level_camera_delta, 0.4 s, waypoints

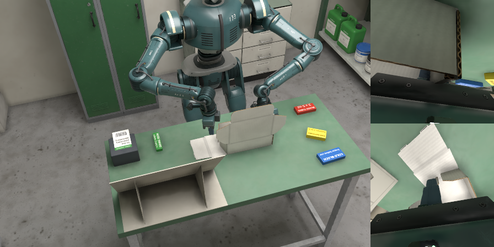R 41 1197 1152, 8 100 0, 15 -2 99, 0. L 303 1280 1192, 13 82 -56, 97 1 24, 9. Base. Camera 2122, -4 70 71, 100 6 0

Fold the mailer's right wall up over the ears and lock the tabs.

R473504491502534505500 L502512496497499499498 B500500500
